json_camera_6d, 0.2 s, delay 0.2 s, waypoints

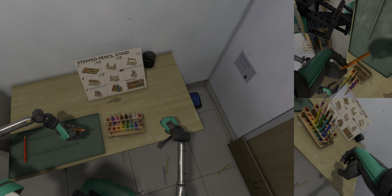R 108 172 1071, 9 38 92, -50 -78 37, 24, tips 15 27 124, 21 66 125, 4 66 126, -13 67 122, -28 69 110. L -370 175 1029, 66 -6 75, -12 -99 2, 5, tips 15 -36 124, 24 -57 125, 7 -57 126, -10 -43 56, -22 -42 51. Base. Camera 1937, 1 -44 -90
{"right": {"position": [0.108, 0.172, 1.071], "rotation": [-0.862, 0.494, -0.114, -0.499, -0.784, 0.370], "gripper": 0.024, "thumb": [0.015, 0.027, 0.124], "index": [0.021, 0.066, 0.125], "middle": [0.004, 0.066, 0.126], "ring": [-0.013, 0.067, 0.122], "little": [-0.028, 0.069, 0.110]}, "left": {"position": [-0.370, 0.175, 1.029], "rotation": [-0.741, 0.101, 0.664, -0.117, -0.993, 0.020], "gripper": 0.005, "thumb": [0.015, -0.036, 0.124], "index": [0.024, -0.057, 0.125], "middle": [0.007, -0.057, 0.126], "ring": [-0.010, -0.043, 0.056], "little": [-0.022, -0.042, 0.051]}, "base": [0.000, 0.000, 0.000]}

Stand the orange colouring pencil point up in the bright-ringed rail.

{"right": {"position": [0.108, 0.172, 1.072], "rotation": [-0.857, 0.502, -0.117, -0.507, -0.780, 0.367], "gripper": 0.024, "thumb": [0.016, 0.027, 0.124], "index": [0.021, 0.066, 0.125], "middle": [0.004, 0.066, 0.126], "ring": [-0.012, 0.066, 0.122], "little": [-0.028, 0.069, 0.110]}, "left": {"position": [-0.284, 0.148, 1.021], "rotation": [-0.499, 0.364, 0.786, -0.533, -0.845, 0.052], "gripper": 0.000, "thumb": [0.016, -0.045, 0.121], "index": [0.023, -0.052, 0.125], "middle": [0.006, -0.052, 0.124], "ring": [-0.010, -0.042, 0.057], "little": [-0.022, -0.042, 0.052]}, "base": [0.000, 0.000, 0.000]}
